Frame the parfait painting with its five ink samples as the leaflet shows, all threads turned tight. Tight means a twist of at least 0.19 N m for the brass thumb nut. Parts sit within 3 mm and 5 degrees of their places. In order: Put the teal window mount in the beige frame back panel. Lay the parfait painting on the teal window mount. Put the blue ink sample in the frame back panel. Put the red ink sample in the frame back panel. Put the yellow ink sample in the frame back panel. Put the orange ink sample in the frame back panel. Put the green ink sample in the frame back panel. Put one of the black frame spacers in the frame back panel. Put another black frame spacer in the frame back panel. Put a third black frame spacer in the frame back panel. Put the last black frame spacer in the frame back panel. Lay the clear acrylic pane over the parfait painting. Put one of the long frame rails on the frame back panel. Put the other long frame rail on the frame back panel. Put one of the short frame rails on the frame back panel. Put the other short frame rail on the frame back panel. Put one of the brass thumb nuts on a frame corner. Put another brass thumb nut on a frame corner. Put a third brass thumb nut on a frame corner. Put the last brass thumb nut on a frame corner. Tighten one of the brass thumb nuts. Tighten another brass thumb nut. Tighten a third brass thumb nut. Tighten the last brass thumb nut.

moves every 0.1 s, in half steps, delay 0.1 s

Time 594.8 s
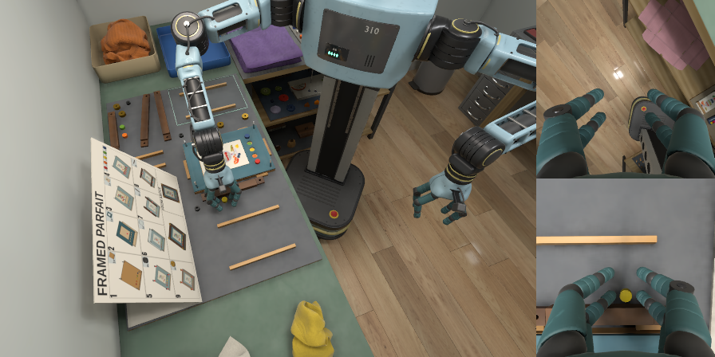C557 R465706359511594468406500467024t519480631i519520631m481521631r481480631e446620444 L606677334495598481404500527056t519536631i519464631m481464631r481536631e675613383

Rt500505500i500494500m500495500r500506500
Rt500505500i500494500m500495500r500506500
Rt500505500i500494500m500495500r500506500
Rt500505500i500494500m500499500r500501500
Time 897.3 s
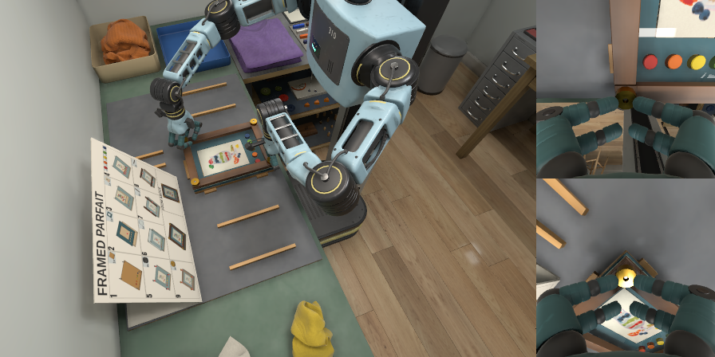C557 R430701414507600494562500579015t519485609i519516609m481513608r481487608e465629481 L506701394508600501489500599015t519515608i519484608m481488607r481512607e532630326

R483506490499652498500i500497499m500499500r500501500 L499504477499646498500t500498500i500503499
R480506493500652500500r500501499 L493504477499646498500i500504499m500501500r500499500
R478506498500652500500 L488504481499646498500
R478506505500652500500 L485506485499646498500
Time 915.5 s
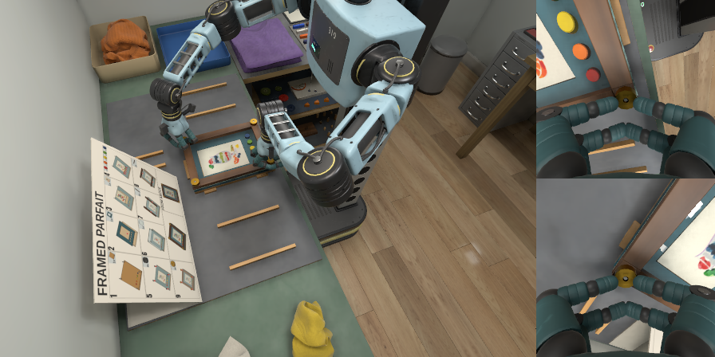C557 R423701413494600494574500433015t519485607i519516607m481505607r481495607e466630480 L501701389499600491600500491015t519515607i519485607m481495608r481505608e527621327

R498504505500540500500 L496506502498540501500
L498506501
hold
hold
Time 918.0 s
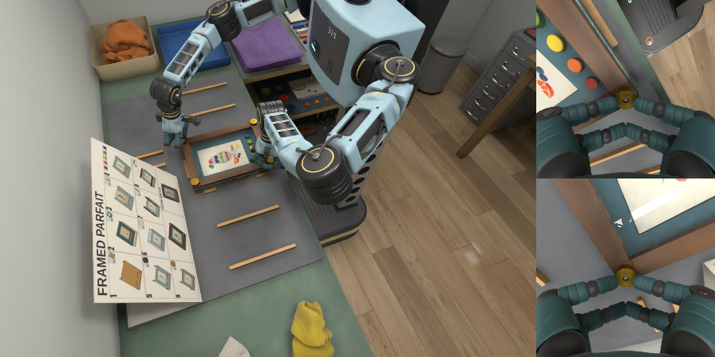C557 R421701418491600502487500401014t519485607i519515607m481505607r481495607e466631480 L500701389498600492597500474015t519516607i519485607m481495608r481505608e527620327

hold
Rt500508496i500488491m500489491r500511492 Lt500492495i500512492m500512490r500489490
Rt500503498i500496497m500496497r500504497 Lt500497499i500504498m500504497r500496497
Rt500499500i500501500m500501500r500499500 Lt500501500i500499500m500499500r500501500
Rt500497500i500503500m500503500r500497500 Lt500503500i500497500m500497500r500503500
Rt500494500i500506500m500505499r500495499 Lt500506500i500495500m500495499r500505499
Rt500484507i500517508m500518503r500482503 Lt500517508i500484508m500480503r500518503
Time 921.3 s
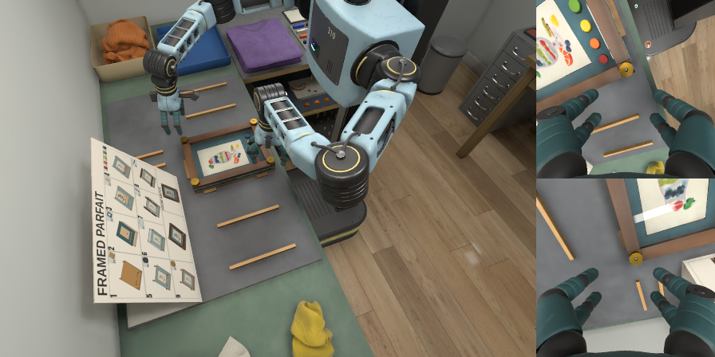C557 R423678425493600499518500402070t519457629i519543629m481543629r481457629e462620495 L500680382500600495600500502070t519543629i519457629m481457629r481543629e539610318

R528476577504398490500 L504472412512404502500
R528488577507396491500 L505486413510404504500
R528496577508396492500 L507496413509404505500
R530500576508396492500 L507498413508404508500
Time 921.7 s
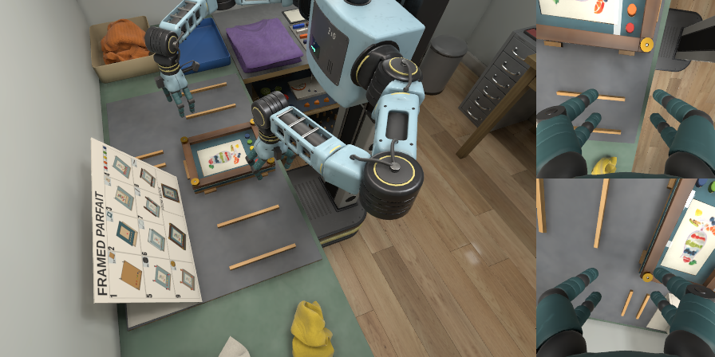C557 R428674437498600499571501429070t519457629i519544629m481544629r481457629e464618508 L501675367499600502583500555070t519543629i519457629m481457629r481543629e558610312

R530500576508396494500 L507500413506404508500
R530500576509398496500 L508500414505404511500
R530500576510398498500 L506500415503404512500
R530500576510398498500 L507500417503404512500
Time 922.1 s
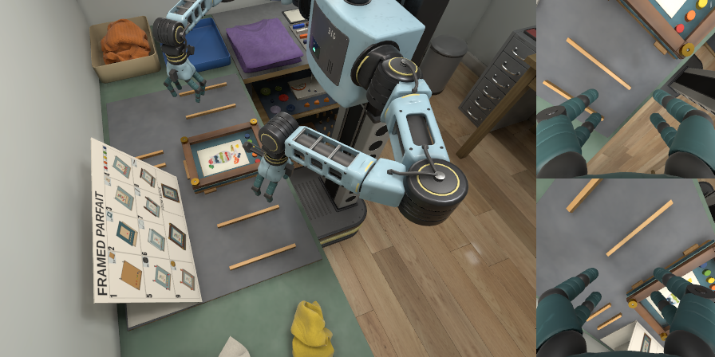C557 R432674449500600503597501476070t519457629i519544629m481544629r481457629e467617516 L502675353493600504546500589070t519543629i519457629m481457629r481543629e570611311

R530500576511396500500 L507500417500406511500
R530500576512396502500 L507502419498406512500
R530500576510398502500 L506506420496410512500
R530500576509398505500 L505510433496422510500
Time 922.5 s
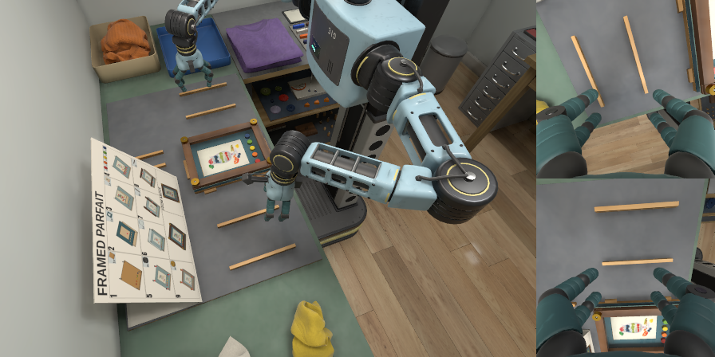C557 R437674463495600509590501543070t519457629i519544629m481544629r481457629e474616530 L503675337484599498485500599070t519543629i519457629m481457629r481543629e584612313

R530500576507398506500 L505514448497438508500
R532500578507398506500 L503510471497464503500
R530502578507398506500
R530504578505398507500 L501500497498496501500
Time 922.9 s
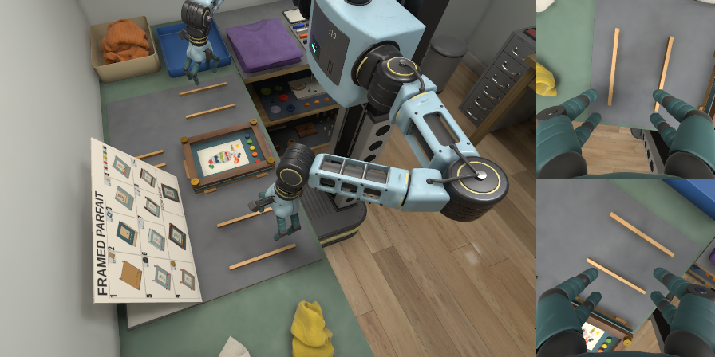C557 R442674477486599507550501587070t519457629i519544629m481544629r481457629e485615543 L503677328482598491452500588070t519543629i519457629m481457629r481543629e586613313

R529506575503402507500
R525512565501416508500
R521516550500434506500
R512514530502458504500
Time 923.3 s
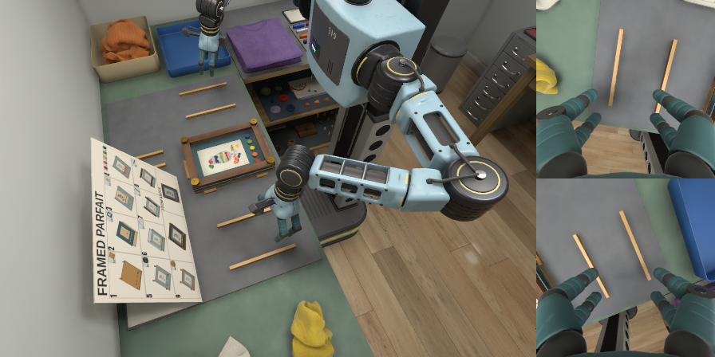C557 R446676489480598499497500600070t519457629i519544629m481544629r481457629e500613553 L503677328482598490452500588070t519543629i519457629m481457629r481543629e586613313

R506508515
R502502504500494500500
hold
R503498501
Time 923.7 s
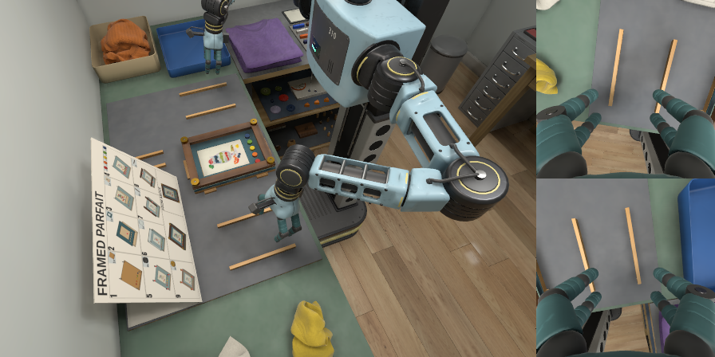C557 R447677491479598497484500599070t519457629i519544629m481544629r481457629e503612554 L503677328482598490452500588070t519543629i519457629m481457629r481543629e586613313

hold
hold
hold
hold
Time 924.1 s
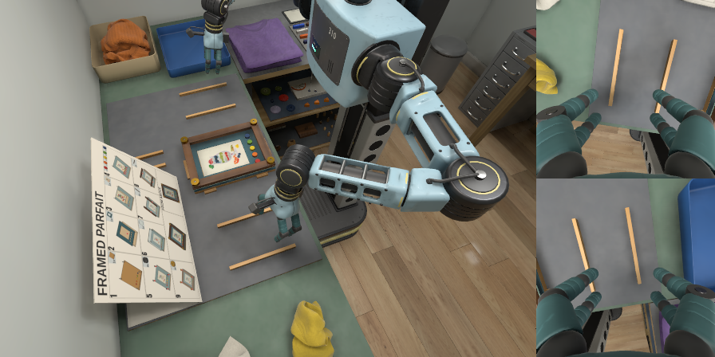C557 R447677491479598496484500599070t519457629i519544629m481544629r481457629e503612555 L503677328482598490452500588070t519543629i519457629m481457629r481543629e586613313

hold
hold
hold
hold
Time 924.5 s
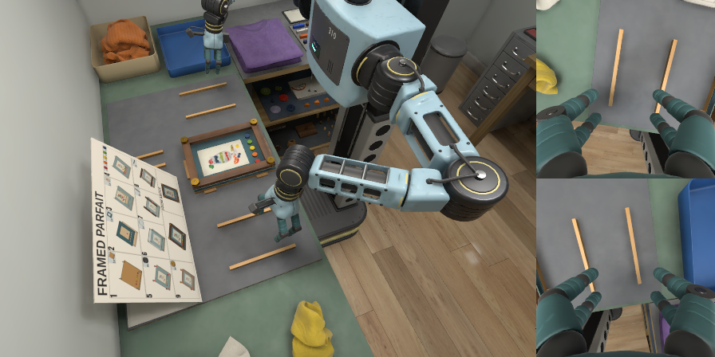C557 R447677491479598496484500599070t519457629i519544629m481544629r481457629e503612554 L503677328482598490452500588070t519543629i519457629m481457629r481543629e586613313

hold
hold
hold
hold
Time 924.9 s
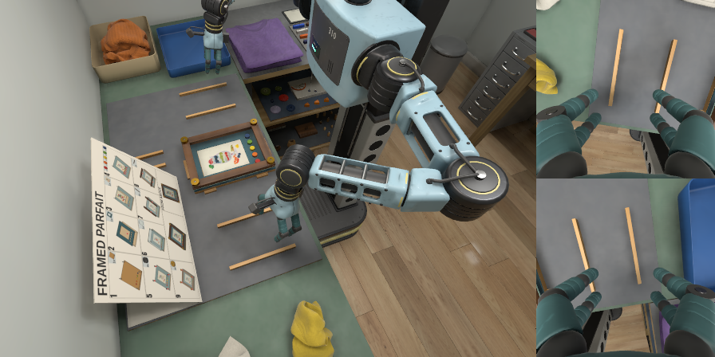C557 R447677491479598496484500599070t519457629i519544629m481544629r481457629e503612554 L503677328482598490452500588070t519543629i519457629m481457629r481543629e586613313

done
